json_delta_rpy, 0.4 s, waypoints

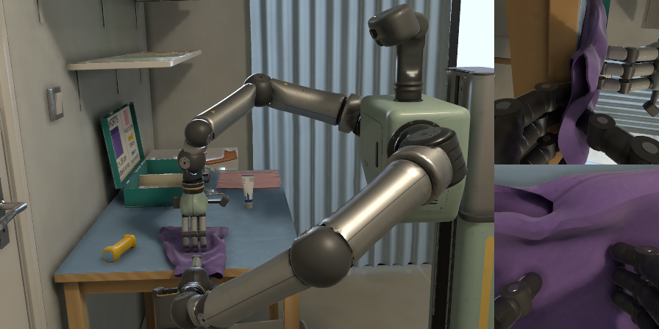R 591 -113 801, 0 1 -100, -2 100 1, 59, tips 0 -39 144, 23 38 147, 0 38 146, -23 38 146. L 571 43 785, 0 -100 -9, 0 -9 100, 3, tips 0 6 142, 23 -6 144, 0 -14 147, -23 -5 144. Base. Camera 439 1238 1352, 0 -97 -24, -100 0 -3

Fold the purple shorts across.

{"right": {"position": {"x": -2.3, "y": -2.6, "z": 25.7}, "rotation": {"roll": -0.2, "pitch": 0.2, "yaw": 0.5}, "thumb": {"thumb_x": 0.0, "thumb_y": 0.0, "thumb_z": 1.0}, "index": {"index_x": 0.0, "index_y": -0.8, "index_z": 0.1}, "middle": {"middle_x": 0.0, "middle_y": -0.6, "middle_z": 0.1}, "ring": {"ring_x": 0.0, "ring_y": 0.0, "ring_z": 1.0}}, "left": {"position": {"x": 0.1, "y": -0.2, "z": -0.2}, "grip": 0.00, "thumb": {"thumb_x": 0.0, "thumb_y": -10.0, "thumb_z": -5.0}, "index": {"index_x": 0.0, "index_y": 2.9, "index_z": 0.0}, "middle": {"middle_x": 0.0, "middle_y": 10.8, "middle_z": -3.5}, "ring": {"ring_x": 0.0, "ring_y": 3.2, "ring_z": -1.0}}}
